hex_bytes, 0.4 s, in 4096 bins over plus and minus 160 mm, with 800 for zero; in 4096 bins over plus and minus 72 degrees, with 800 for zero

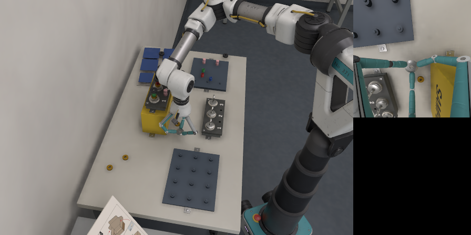R 30 1043 855, 0 100 -1, -69 0 73, 27, tips 0 -20 167, 18 10 167, -16 10 167. Base. Camera 1063, 1 74 67, 100 -2 0

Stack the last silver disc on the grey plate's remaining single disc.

5DC8455938088009B2EE48008177EE7F17F47F380D7F77F2800800800
